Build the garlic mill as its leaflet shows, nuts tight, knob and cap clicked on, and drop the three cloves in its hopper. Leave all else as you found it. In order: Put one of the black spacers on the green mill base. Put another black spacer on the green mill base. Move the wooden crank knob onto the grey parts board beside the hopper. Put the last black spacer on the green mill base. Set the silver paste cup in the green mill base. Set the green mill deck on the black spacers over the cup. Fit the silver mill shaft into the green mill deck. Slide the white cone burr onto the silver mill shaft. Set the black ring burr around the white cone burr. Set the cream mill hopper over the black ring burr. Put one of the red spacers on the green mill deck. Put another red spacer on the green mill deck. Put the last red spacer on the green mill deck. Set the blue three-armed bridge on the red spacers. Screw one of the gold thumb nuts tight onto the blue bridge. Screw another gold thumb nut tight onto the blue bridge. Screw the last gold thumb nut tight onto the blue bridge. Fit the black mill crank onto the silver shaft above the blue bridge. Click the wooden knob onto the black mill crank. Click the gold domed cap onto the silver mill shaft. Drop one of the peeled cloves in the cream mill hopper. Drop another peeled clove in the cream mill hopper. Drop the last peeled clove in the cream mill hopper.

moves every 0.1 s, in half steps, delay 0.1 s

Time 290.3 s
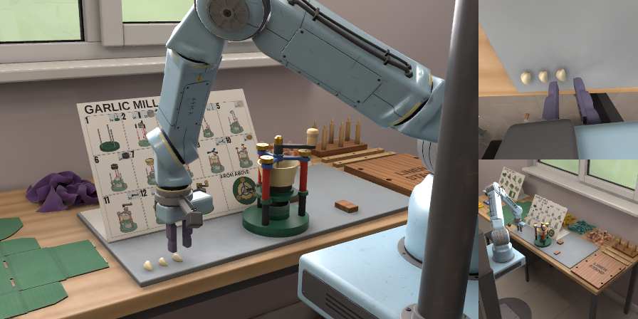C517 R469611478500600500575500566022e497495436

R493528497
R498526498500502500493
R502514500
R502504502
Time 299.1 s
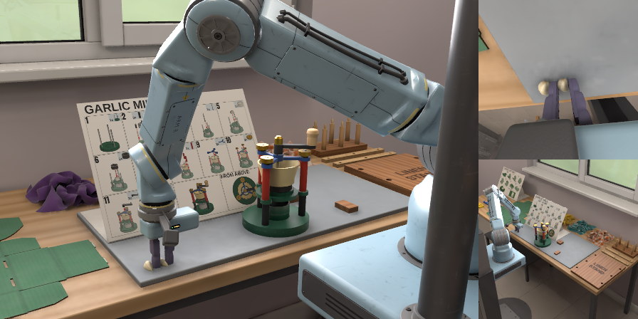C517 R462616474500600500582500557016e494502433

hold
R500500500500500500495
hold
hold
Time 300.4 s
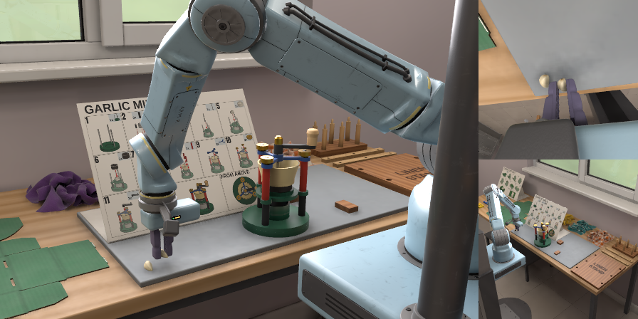C517 R463610474500600500584500555012e495499432

R553428537497540505500
R567438545497548505500
R572444548499552506500
R570446550499552506500
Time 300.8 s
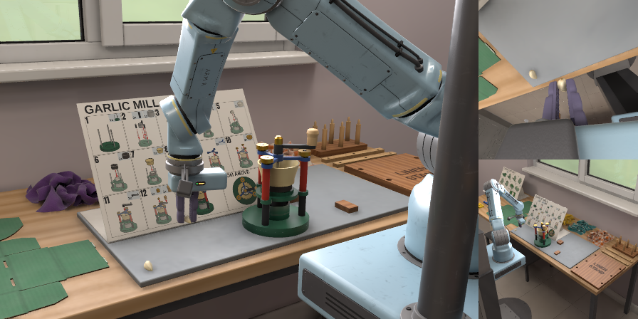C517 R475596482496600499596505526012e503486434

R570446548499552506500e538458512
R570444550499554506500e539462508
R570444548501552506500
R573446551501552506500
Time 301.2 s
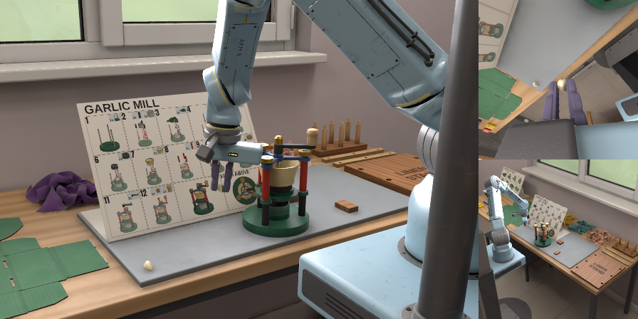C517 R491584493490600501599510487012e512476437

R573444553501554506500
R573444551503554505500
R570446548503552505500e528476498
R572448550505552505500
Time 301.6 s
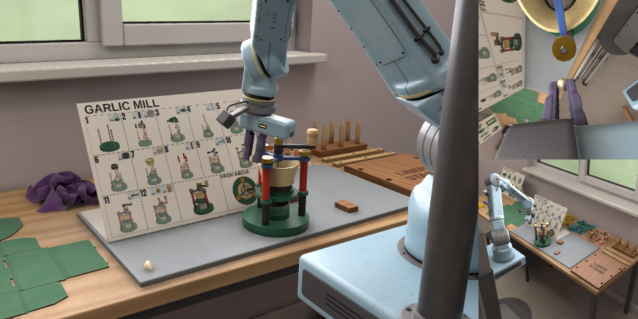C517 R507571504487599507585515449012e521468439

R569458552505550505500
R564472549505548503500
R552504542504538501500
R534534531502526502500
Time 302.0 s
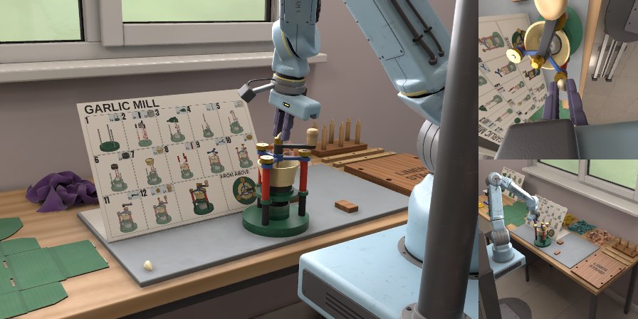C517 R521564515488598515560519423012e525466440

R515554519500514502500
R505558511
R499550506e469528527
R498536502e475524518
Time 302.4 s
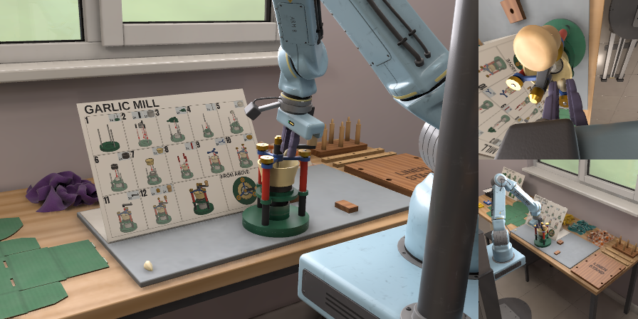C517 R524575519489598517553520418012e519470449

R500520500e488512509
R500506500e498502502
hold
hold
R500500500500500500507
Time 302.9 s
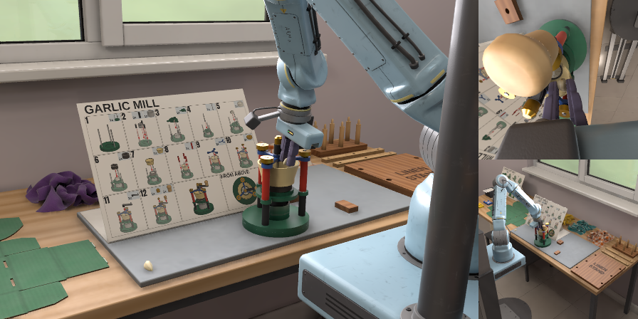C517 R524579519489598517553520418012e516474451

hold
hold
hold
hold
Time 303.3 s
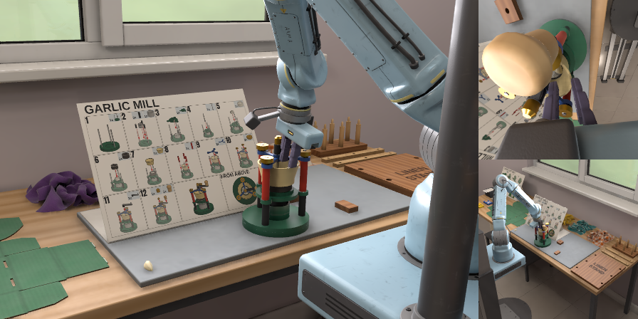C517 R524579519489598517553520418019e516474451

hold
R500478498
R499456494500500500505
R490444484500494500500
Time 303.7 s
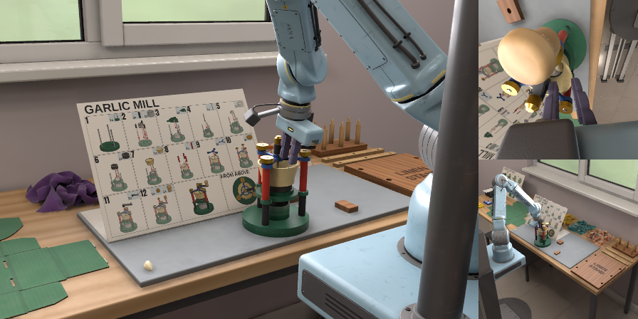C517 R524575519489598517553520418019e517473450

R476444475500486498500
R455472463497474497500
R436506453495464497500
R423534447495458495500
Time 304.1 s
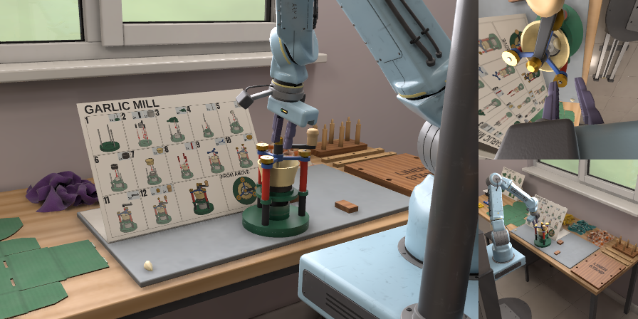C517 R517567512488598514564518426024e523467441

R420546444495456495500
R420550444495456495500e464530483
R423548447497456495500
R422550445497458495500
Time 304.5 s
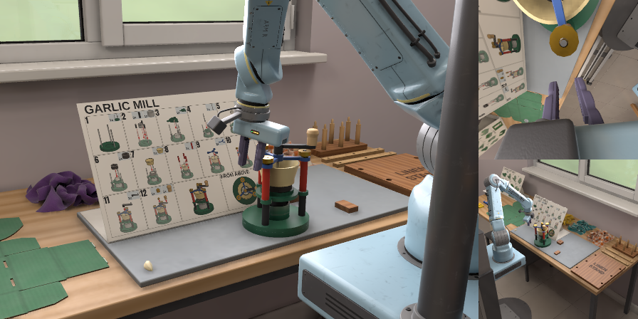C517 R500577500489599507586513450024e518471437

R420550446497458495500
R420550446497456495500
R422550445499456494500
R422550445499456494500e460548476
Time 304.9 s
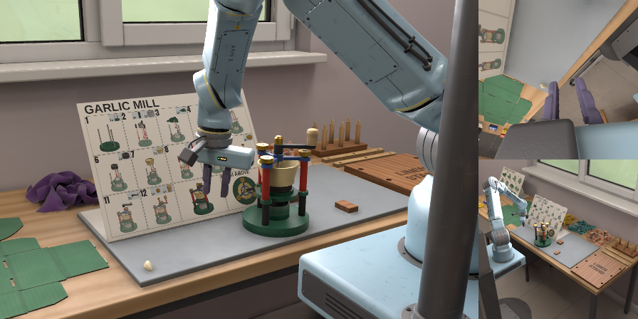C517 R483588489492600501598508480024e510479433

R420550446499456494500e459552474
R423550447501456494500
R425548449501458494500
R430550452501462494500
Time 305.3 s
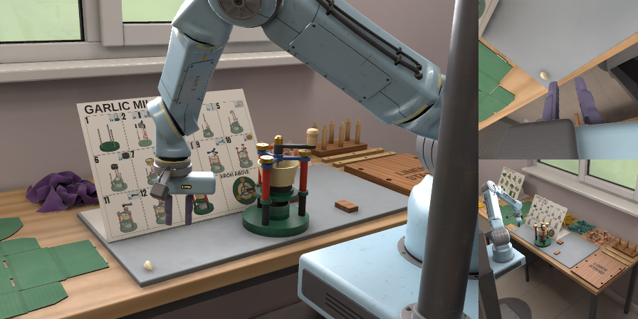C517 R466599477497600500599503513024e501490428

R440552460501466496500
R464546475500480498500
R485536489500492500500
R496518499
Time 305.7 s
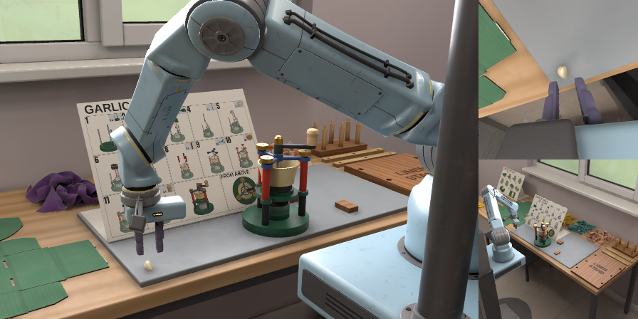C517 R455609470500600500595500533024e495501426

R500506500
hold
hold
hold
hold
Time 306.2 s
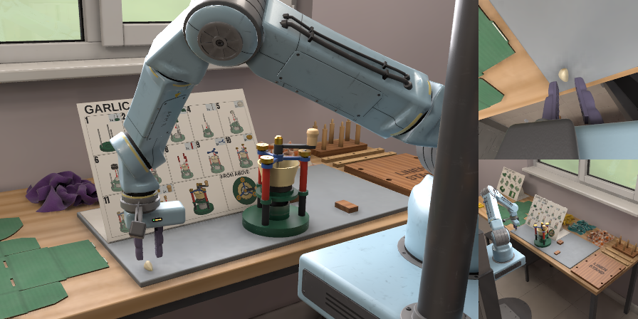C517 R455610470500600500594500533024e494503426

hold
R500510500500494500500
R500522500500488500500
R500530500
R500526500500498500493
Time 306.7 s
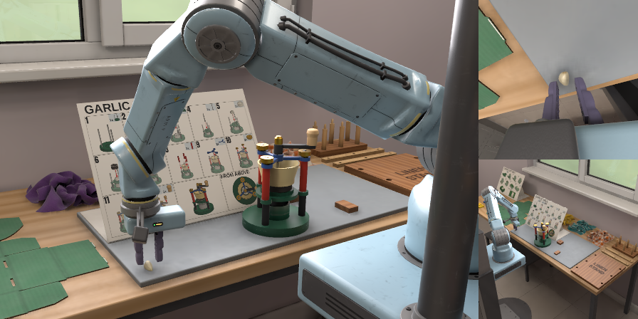C517 R455614470500600500593500538024e493504427

R502516500e493514497
hold
hold
hold
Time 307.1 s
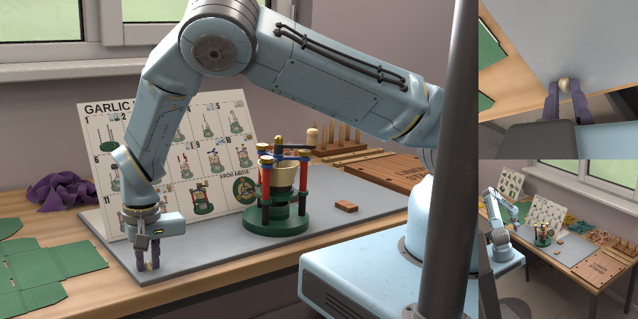C517 R455616470500600500593500538017e492506427

R502502500500500500495
hold
R500502500500500500496
hold
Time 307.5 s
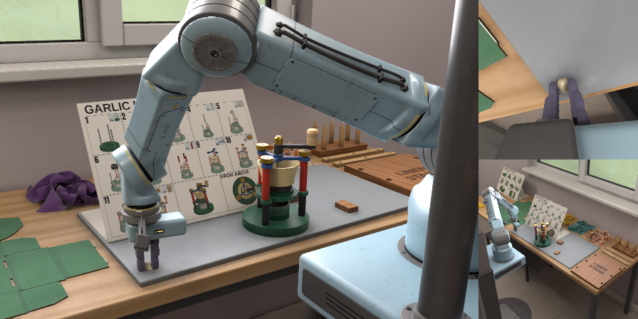C517 R456616470500600500593500538014e492506427

hold
hold
R500480500
R500458500500494500500
R505436505498474502500
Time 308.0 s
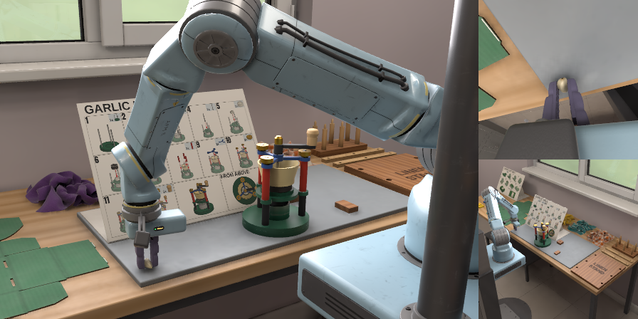C517 R456613470500600500592500538013e492505427

R513426513498452502500
R526430527497440503500
R536442535497436503500
R544456543497436503500e540446561
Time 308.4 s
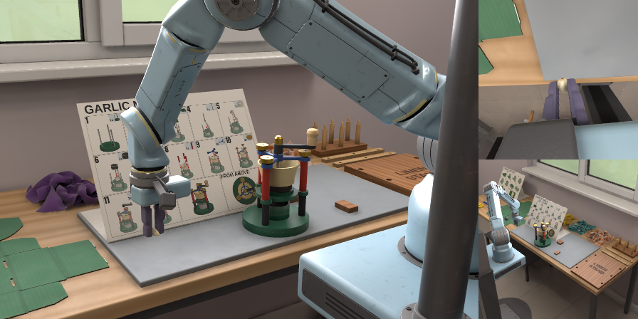C517 R460599474498600498573503569013e500492433

R550462548497436503500e541450565
R552464550495436503500e543454566
R552464548494436501500
R552464548496436501500
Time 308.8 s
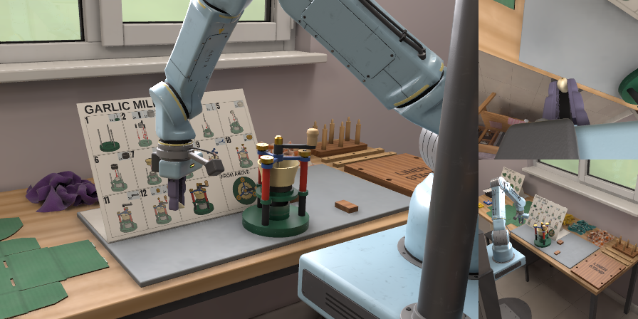C517 R471591484498600494532507594013e509480447

R552464550496436501500
R554464550494436499500
R554464551494436499500
R554464551496436499500
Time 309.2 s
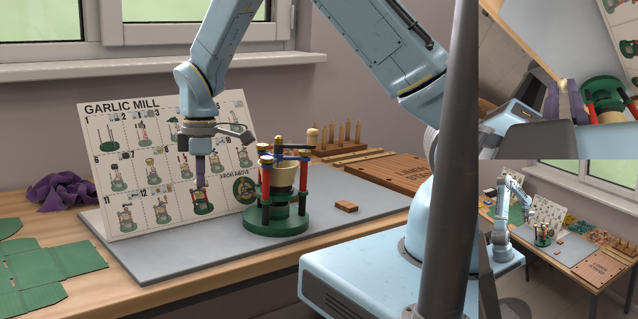C517 R482583495502599490484510598013e519473459

R552464548496438499500e540480532
R552464550495436497500e537482529
R552466552495436497500e537484529
R554466551495436497500
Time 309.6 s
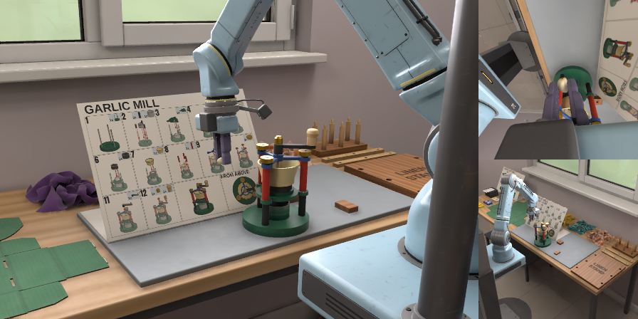C517 R494575506508599489441514579013e528468468

R554464550497436497500
R554466551497436497500
R552472548497436497500
R547488545499436496500
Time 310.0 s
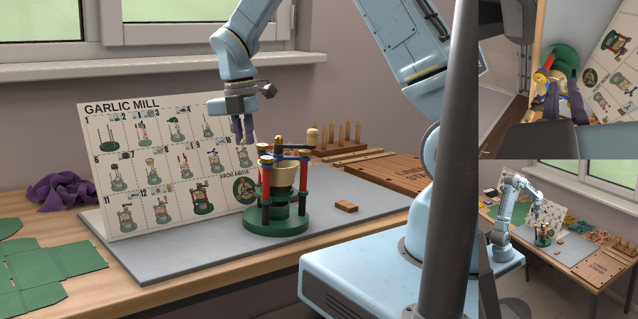C517 R506567517515598492411517543013e537465473

R539506536499438496500
R528536525499446496500
R519556512499458496500
R509554504500478498500e477520515
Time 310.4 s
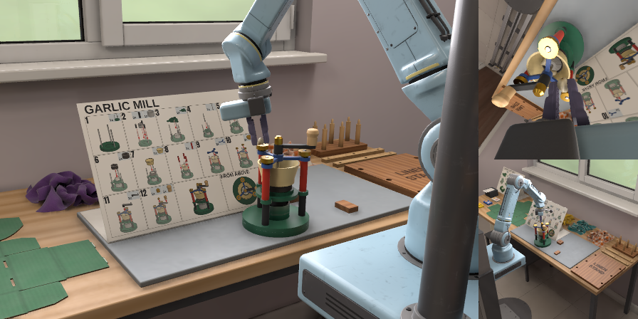C517 R513571524520598499402520502013e541465478

R506542501500492500500
R502522500
hold
hold
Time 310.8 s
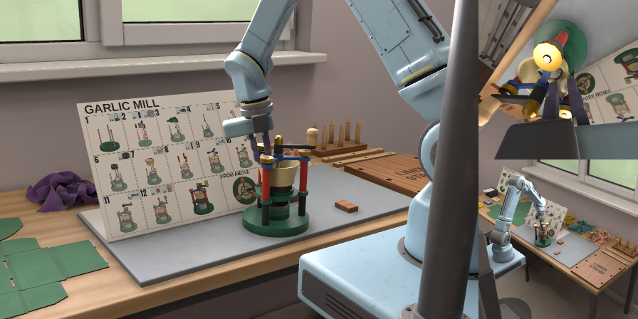C517 R514579524521598501402521495013e537468480

R500500500500500500507
R500500500
hold
hold
hold
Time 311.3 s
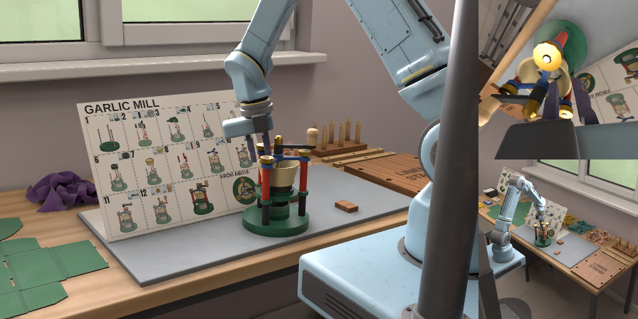C517 R514579524521598501402521495020e537468481

hold
R498476500
R496452499
R492428500
R492416500502500500540
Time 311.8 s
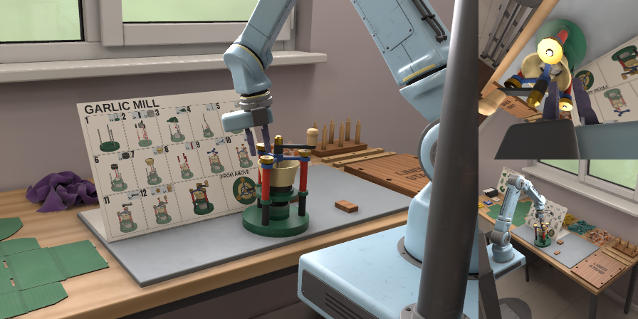C517 R514573524521598501402521495020e539466479

R496408493510500506540
R503404485517498513540
R513406477529498520540
R519412473537496527532
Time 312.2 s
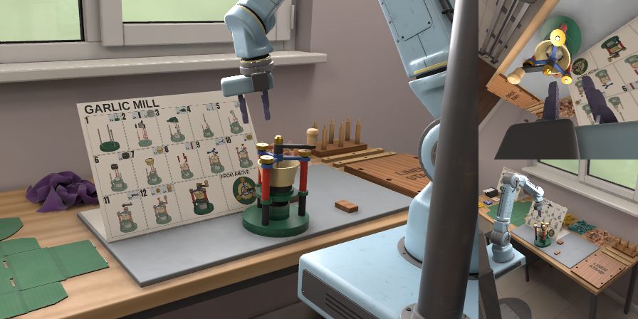C517 R513554522516598507401516496040e549457469

R519432473532496524500
R511458485520498516500
R503482495510500508500
hold
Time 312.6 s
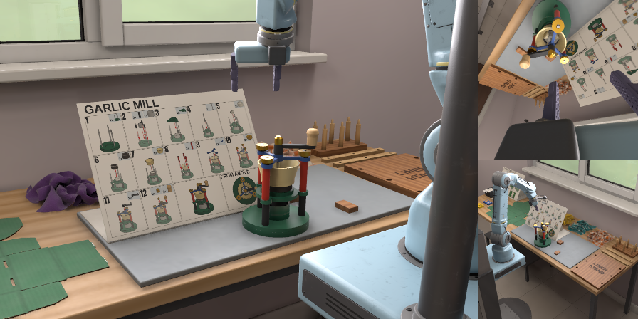C517 R516539518499596529400501495072e567449453

R500500500
hold
hold
hold
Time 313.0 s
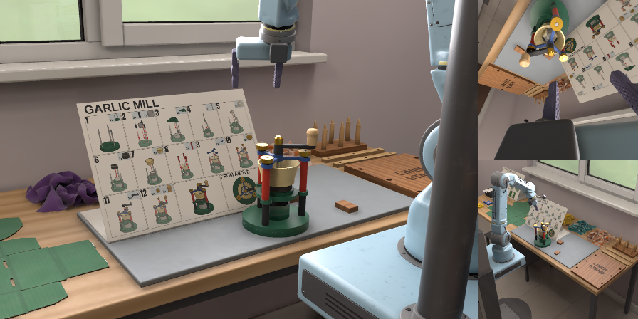C517 R517538517498595531400500496072e568449452

hold
hold
hold
hold
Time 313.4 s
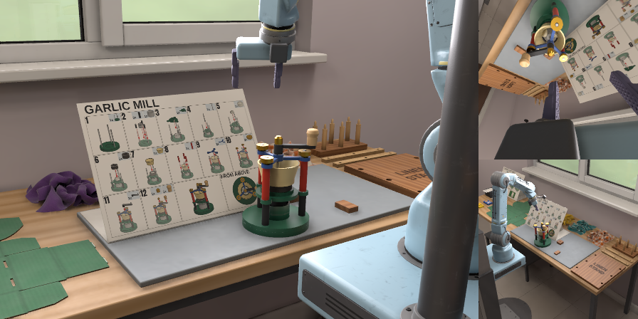C517 R517539517498595531400500496072e568449452

hold
hold
hold
